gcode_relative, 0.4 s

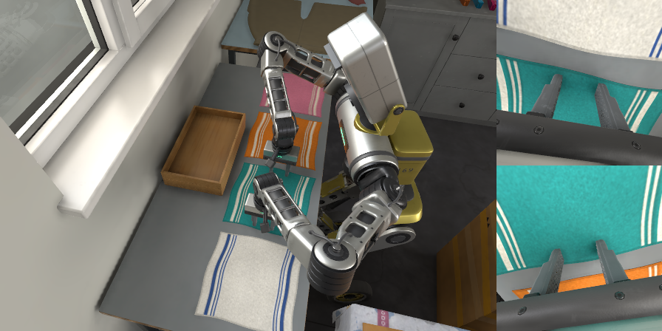R 288 -21 14, 0 0 -100, 96 -28 0, 45. L 348 187 14, 1 1 -100, 96 -27 0, 45. Base. Camera 393 681 931, 0 -62 -78, -100 0 0

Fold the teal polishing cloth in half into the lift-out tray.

T1 G91 G1 X0.6 Y0.2 Z-0.1 A0.1 B0.0 C0.2 S40.0
T2 G91 G1 X0.0 Y0.0 Z1.0 A0.1 B-0.1 C0.0 S40.2
